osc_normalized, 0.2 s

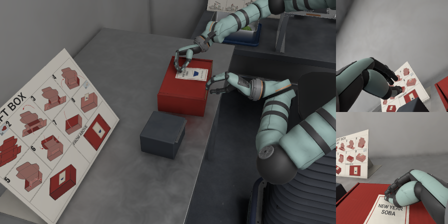R 599 -58 893, 1 83 -56, 100 -1 0, 0, tips 13 36 103, 18 44 105, 4 39 103. L 457 119 964, 84 9 -53, -51 -18 -84, 13, tips 13 -27 104, 17 -52 106, 3 -52 105. Base. Camera 363 893 1556, 21 -71 -67, -96 -28 -1

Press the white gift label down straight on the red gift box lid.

[0.014, 0.000, -0.001, 0.000, 0.000, 0.000, 1.00, 0.000, 0.000, 0.000, 0.000, 0.000, 0.000, 0.000, 0.000, 0.000, 0.000, 0.000, 0.000, 0.000, 0.000, 0.000, 0.68, 0.000, 0.000, 0.000, 0.000, 0.000, 0.000, 0.000, 0.000, 0.000, 0.000, 0.000, 0.000]
